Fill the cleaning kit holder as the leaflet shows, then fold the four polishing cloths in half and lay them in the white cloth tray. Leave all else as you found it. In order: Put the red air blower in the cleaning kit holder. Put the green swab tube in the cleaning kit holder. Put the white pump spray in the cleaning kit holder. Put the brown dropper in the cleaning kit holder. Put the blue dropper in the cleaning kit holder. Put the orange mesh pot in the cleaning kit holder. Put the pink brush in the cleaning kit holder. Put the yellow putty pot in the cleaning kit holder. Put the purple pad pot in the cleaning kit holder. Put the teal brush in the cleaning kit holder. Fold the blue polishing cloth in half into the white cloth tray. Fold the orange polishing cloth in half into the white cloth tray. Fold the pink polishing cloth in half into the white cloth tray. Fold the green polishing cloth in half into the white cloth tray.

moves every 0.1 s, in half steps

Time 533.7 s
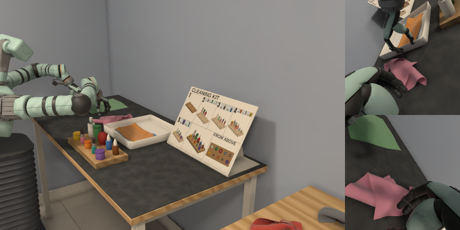C518 R404642690500600500550501587034t513516604i518562605m503563605e401601596 L365635714500600500402500518040t513487604i517435605m504434605e287598768

R496506497500474500500 L522520477500520500500
R498506498500474500500 L522522479500520500500
R498508500500474500500 L522522477500520500500
R498508500500474500500 L522520477500520500500
R498514500500478500500 L522522481500518498500
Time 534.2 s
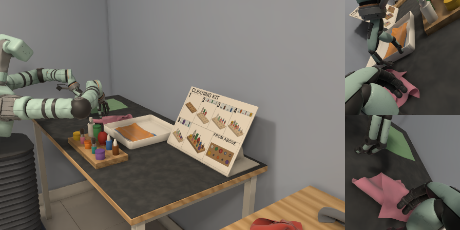C518 R405645690500600499527501596034t513516604i518562605m503563605e401604594 L372642708499600500407499537040t513487604i517435605m504434605e294605765

R496520499502484500500 L519524483500516498500
R496526499500486500500 L515528486
R498528500500488500500 L512532490
R498528500500494500500 L509534493
R498526500 L505534497
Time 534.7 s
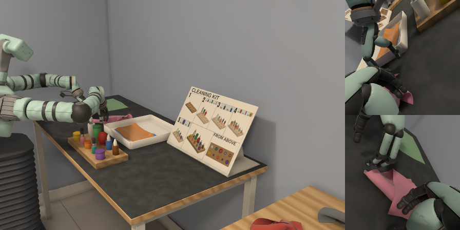C518 R404653690500600500517500599034t513516604i518562605m503563605e401609593 L376652705500600500409500542040t513487604i517435605m504434605e299612762

R498520500 L502530498
R496514501 L498524500
R496510499 L496516499
R498504500 L498508498
hold
